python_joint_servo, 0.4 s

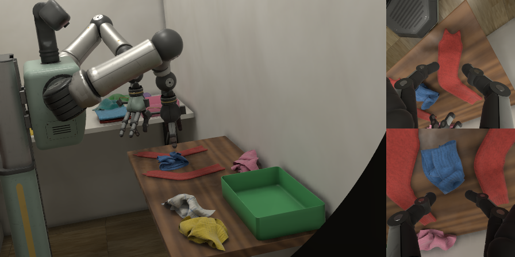R joints 114 12 -109 110 -67 15 114, 455 2 98, 4 4 -100, 29 96 5, 46, tips 0 -33 145, 23 103 129, 0 31 147, -23 102 129. L joints 128 42 -122 140 -66 14 46, 367 190 108, 0 -1 -100, 72 69 0, 36, tips 0 28 145, 23 -102 129, 0 -26 147, -23 -103 129. Torso joints 648. Base. Camera -3 -1859 686, 27 92 -27, 95 -30 -9
right.servo_j([1.987, 0.210, -1.908, 1.913, -1.171, 0.254, 1.992])
right.gripper.move(0.046)
right.move_thumb(0.000, -0.033, 0.145)
right.move_index(0.023, 0.103, 0.129)
right.move_middle(0.000, 0.031, 0.147)
right.move_ring(-0.023, 0.102, 0.129)
left.servo_j([2.239, 0.741, -2.136, 2.439, -1.149, 0.240, 0.808])
left.gripper.move(0.036)
left.move_thumb(0.000, 0.028, 0.145)
left.move_index(0.023, -0.102, 0.129)
left.move_middle(0.000, -0.026, 0.147)
left.move_ring(-0.023, -0.103, 0.129)
torso.move(0.648)
base.move(0.000, 0.000, 0.000)

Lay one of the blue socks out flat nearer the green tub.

right.servo_j([2.023, 0.187, -1.946, 1.856, -1.158, 0.347, 1.761])
right.gripper.move(0.067)
right.move_thumb(0.000, -0.045, 0.145)
right.move_index(0.023, 0.102, 0.129)
right.move_middle(0.000, 0.043, 0.147)
right.move_ring(-0.023, 0.102, 0.130)
left.servo_j([2.241, 0.741, -2.135, 2.439, -1.149, 0.243, 0.809])
left.move_thumb(0.000, 0.027, 0.145)
left.move_ring(-0.023, -0.102, 0.130)
